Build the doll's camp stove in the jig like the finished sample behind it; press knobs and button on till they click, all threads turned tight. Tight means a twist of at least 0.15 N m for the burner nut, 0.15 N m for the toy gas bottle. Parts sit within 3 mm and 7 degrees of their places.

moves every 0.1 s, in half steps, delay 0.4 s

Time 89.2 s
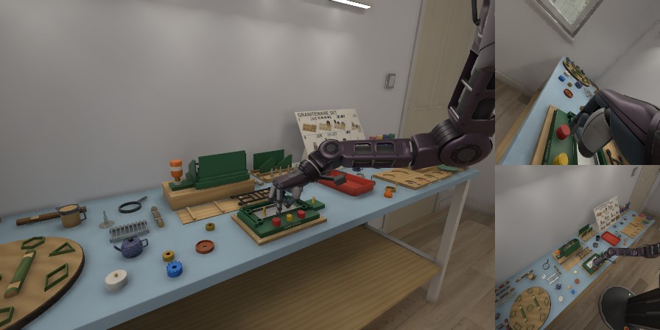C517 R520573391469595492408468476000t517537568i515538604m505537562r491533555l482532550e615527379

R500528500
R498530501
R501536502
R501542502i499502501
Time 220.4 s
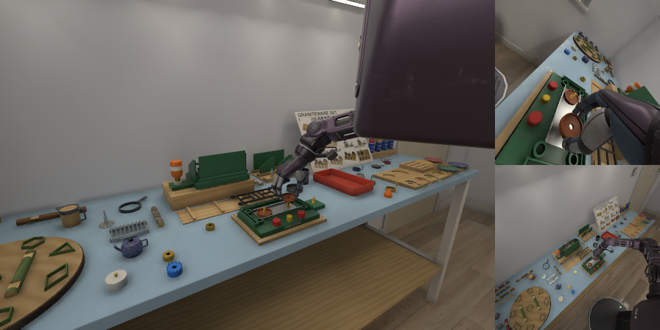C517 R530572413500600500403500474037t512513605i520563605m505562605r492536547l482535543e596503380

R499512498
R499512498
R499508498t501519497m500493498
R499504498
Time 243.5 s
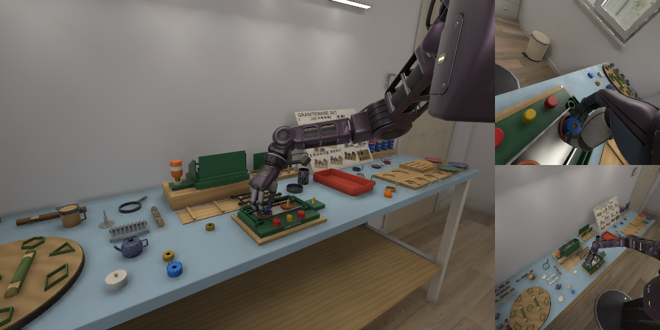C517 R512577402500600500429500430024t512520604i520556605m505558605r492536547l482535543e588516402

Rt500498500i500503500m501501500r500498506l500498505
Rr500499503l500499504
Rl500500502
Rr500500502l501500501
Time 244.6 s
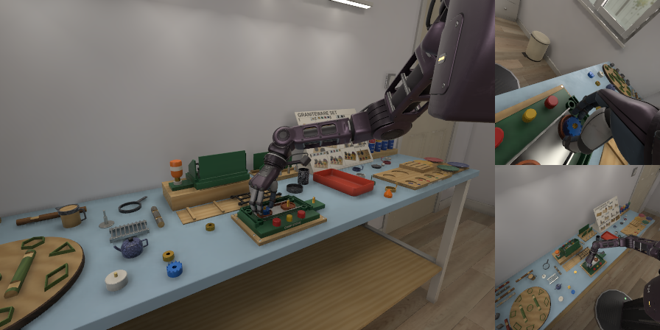C517 R513577402500600500429500430036t513515604i520564606m506564605r492534554l482533549e588516402

R438460448500492500500i500502500
R419472431500488500500t500499500
R405484422500488500500
R404492420500486500500
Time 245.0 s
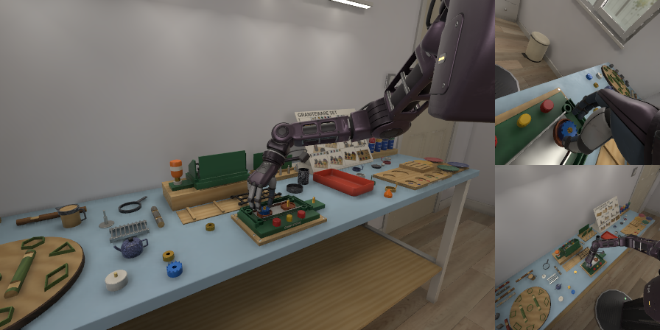C517 R510572400500600500430500429040t513513604i520565606m506566605r492534555l482533550e586516403

R403496418500488500500
R406498419500488500500
R405500417501488502500
R406498419501486502500
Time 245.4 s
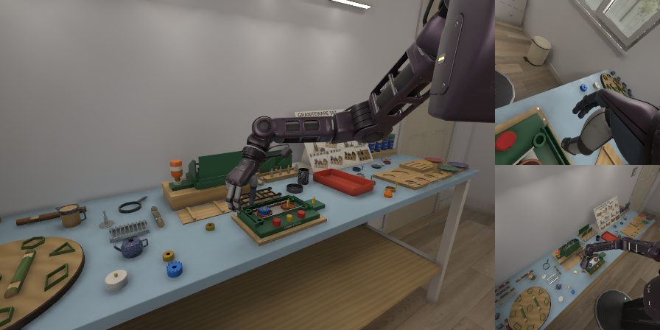C517 R493568387500600500436500423042t513512604i520566606m506567605r492534555l482533550e571519400

R406500419501486502500
R407500420500486500500
R421508430500490500500e410474450
R440518447501492502500e427474457
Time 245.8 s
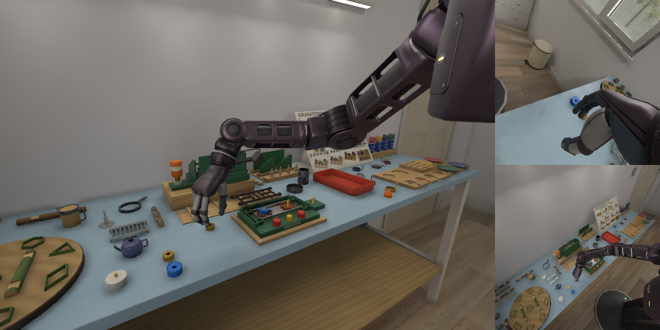C517 R478568374500600500441500419042t513512604i520566606m506567605r492534555l482533550e557520394

R464528469501496502500e454484468
R484528484
R497522495
hold
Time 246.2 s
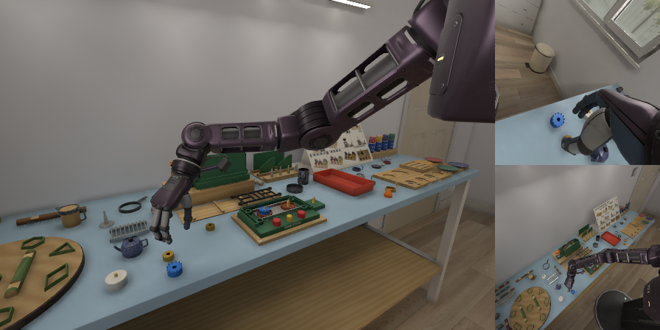C517 R461570359501600500449500414042t513512604i520566606m506567605r492534555l482533550e535516381

hold
hold
hold
hold
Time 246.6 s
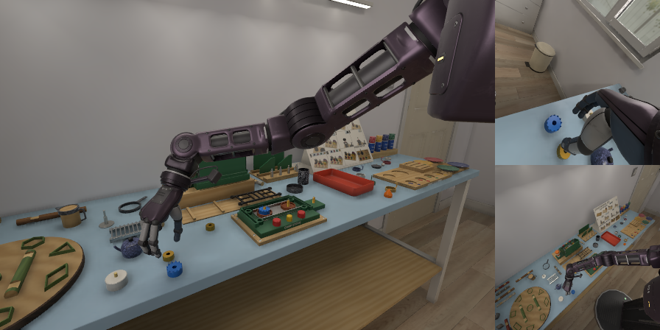C517 R459574357500600500449500414042t513512604i520566606m506567605r492534555l482533550e532516378

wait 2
R504504495
R509512489
R516524484
R520530479
R518534483
R514534488
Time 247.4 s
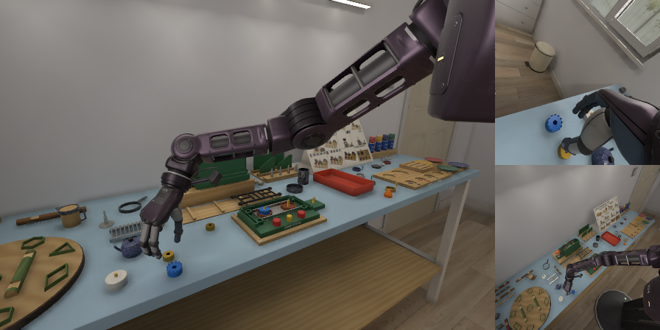C517 R459575357500600500449500414042t513512604i520566606m506567605r492534555l482533550e533517378

R505528494
R502520496
R501510497
hold
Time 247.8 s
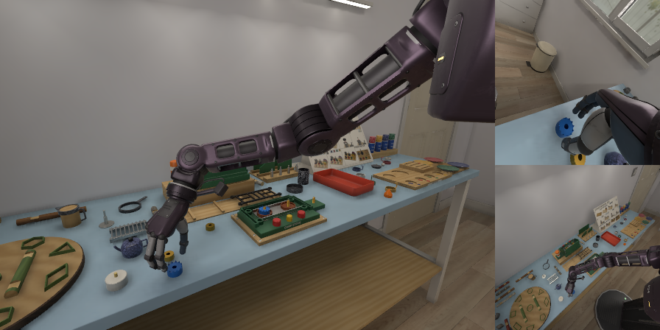C517 R462580354500600500449500414042t513512604i520566606m506567605r492534555l482533550e535519377

hold
Rt500505500i500495500m500495500
hold
Rt500505500i500494500
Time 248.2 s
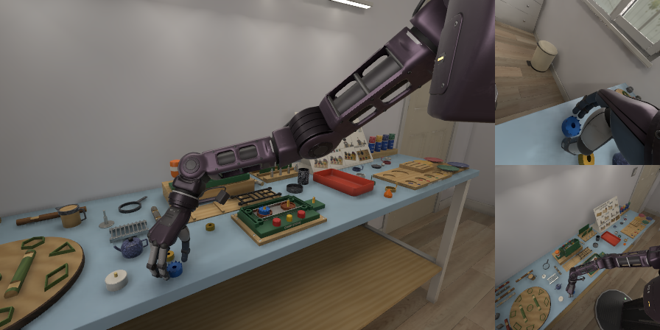C517 R463584354500600500449500414042t513512604i520566606m506567605r492534555l482533550e535520375

Rt500504500i500494500m500495500
R501500497t500504500i500494500
Rt500504500i500494500m500496500
Rt500504500i500494500m500496500
Rt500499500i500499500m500496501
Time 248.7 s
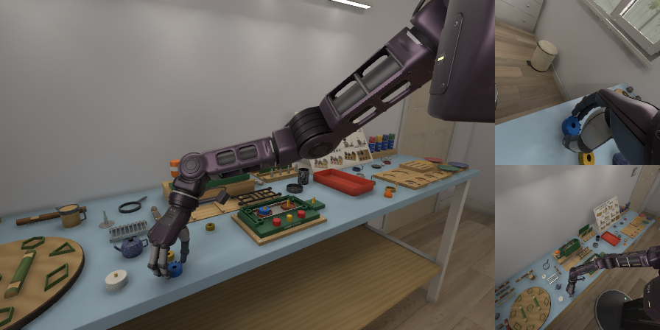C517 R463584354500600500449500414032t513517604i520561606m506562605r492534555l482533550e535520375

Rm500495500
Rt500505499i499495499m500499500
Rt501514497i499492498m500498498r500500499l500500499
Rt501517496i499491498m500497498r500500497l500500498
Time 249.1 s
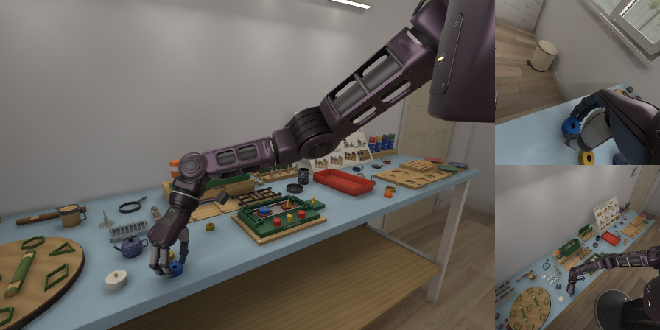C517 R463584354500600500449500414025t512518605i520556606m506557605r492534555l482533550e535520375

Rm499496498l501500498
Rm499495498l501500498
Rt502514497i498490497r500500498l501501498
Rt503515497r500500498l500500498
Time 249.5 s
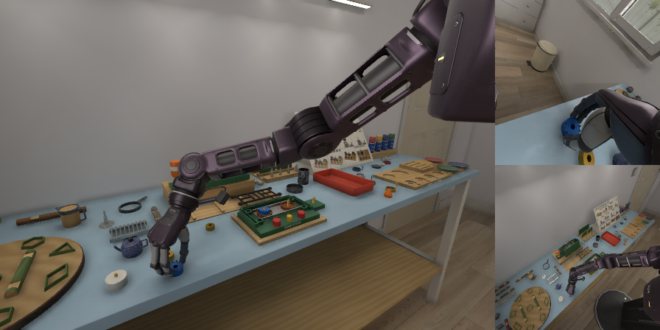C517 R463584354500600500449500414024t512519604i520555606m506556605r492534555l482533550e535520375

Rr500500498l500500498
Rr499500498l500500498
R499496498t502516496m500495498r499500498
R499488498i499489497r500500498l500500498
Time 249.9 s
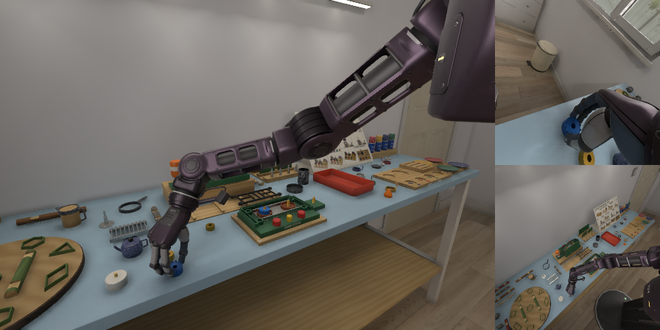C517 R463584354500600500449500414023t512520604i520555606m505556605r492534552l483533547e535520375

R499472498t502517496r500501498l500501498
R502452499m500494498
R506434501i498489496
R511424505
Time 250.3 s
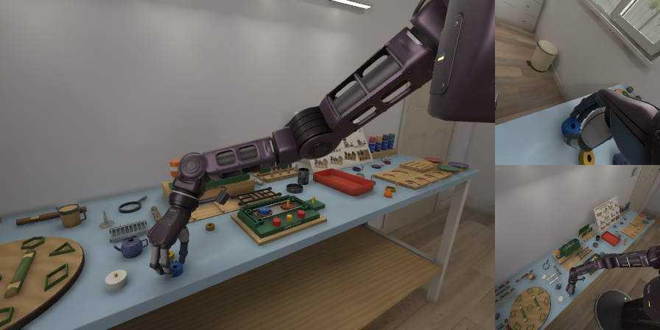C517 R463584354500600500449500414023t512520604i520555606m505555605r492534549l482533545e535520375

R525434519500502500500t503519495i497488496r500501499l500501500
R546454539500506500500
R568476558500508500500
R583490569499508498500
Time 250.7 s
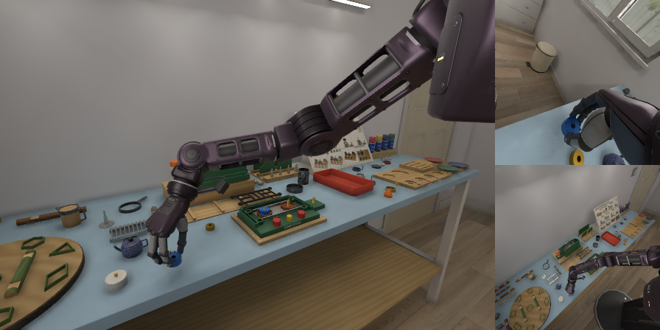C517 R463576354500600500449500414022t512520605i521555606m505555604r492535548l482534543e537519379

R589498575499508498500
R593500577499510498500e600492555
R595500578500510500500e603486551
R592500578500510500500e600480543
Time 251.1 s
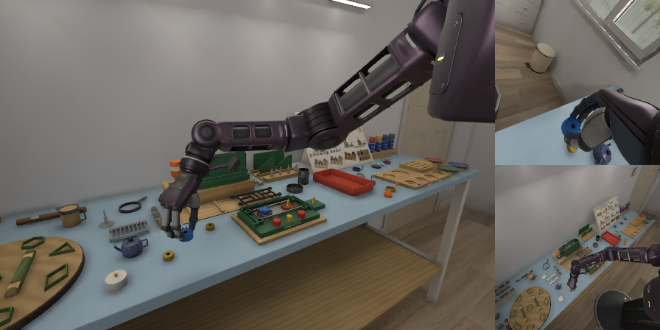C517 R472567362500600500446500416022t512520605i520555606m505555604r492536547l482535543e550519391

R592500578500510500500
R592502578500510500500
R592502578502510499500
R592504578501510497500
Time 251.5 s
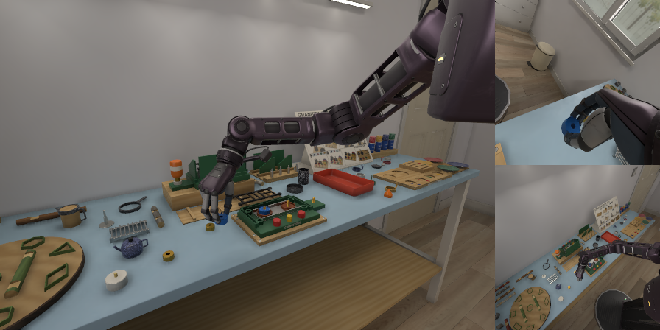C517 R487566375500600500441500419022t512520605i520555606m505555604r492536547l482535543e564518399

R593504580499510498500
R592504578500510500500
R589506575500510500500
R579510567502508499500
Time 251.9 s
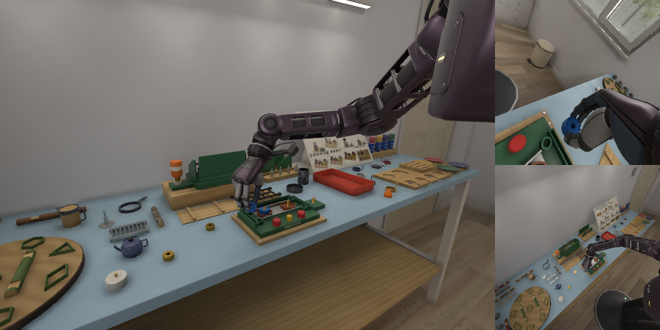C517 R504567390499600500436500423022t512520605i520555606m505555604r492536547l482535543e582513405

R562512552502506499500
R539514532
R517512515500502500500
R505508504
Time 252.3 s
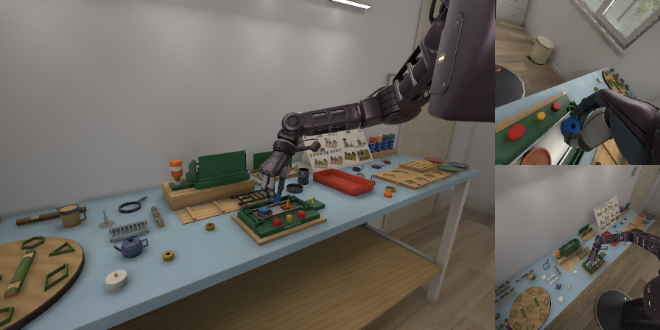C517 R523568407500600500431499428022t512520605i520555606m505555604r492536547l482535543e599505407

hold
hold
hold
hold
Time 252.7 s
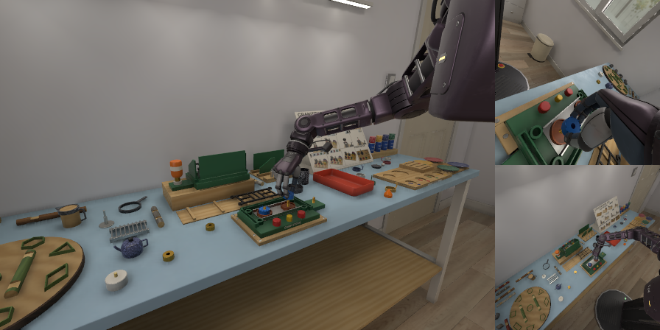C517 R530570413500600500429500429022t512520605i520555606m505555604r492536547l482535543e602504407

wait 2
R498500497
R498504494
R498508494t501519495
R498512494
R498512497
R498510497
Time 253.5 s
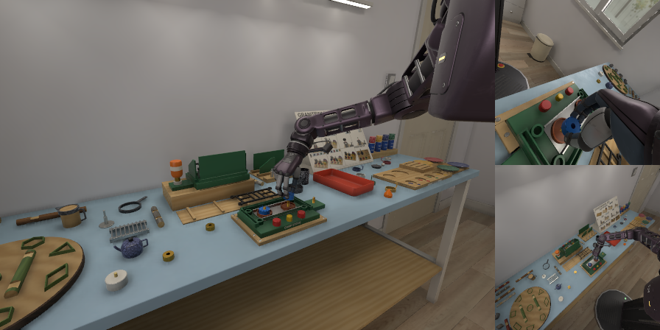C517 R530571413500600500429500429022t512520605i520555606m505555604r492536547l482535543e602504407

R499506498
hold
hold
hold
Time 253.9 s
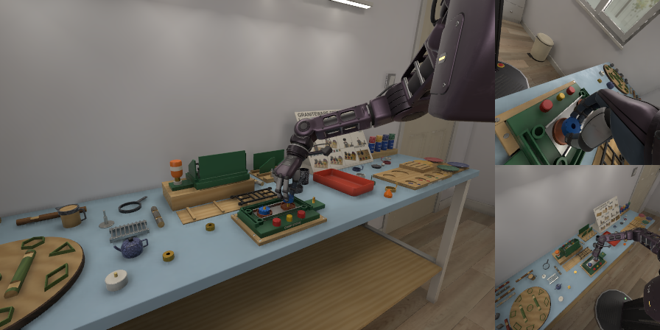C517 R530573413500600500429500429022t511520604i520555606m505555605r492536547l482535543e601506407

R499506498
R499514498t503519495i498487496
R501518497
R501516497t503514496i499490497m500496499
R499510498t501505499i500497499m500499500
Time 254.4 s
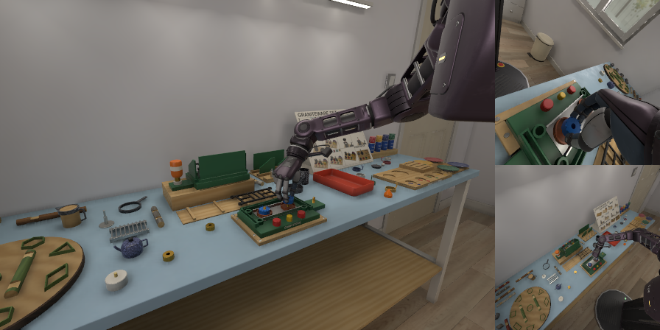C517 R530573413500600500429500429022t511520604i520555606m505555605r492536547l482535543e601506406

R499506498t500499500i500501500m500501500
Rt500497500i500503500m500503500
Rt500495500i499505500m500505500
Rt501494500i500510500m500508500r500500503l501498502
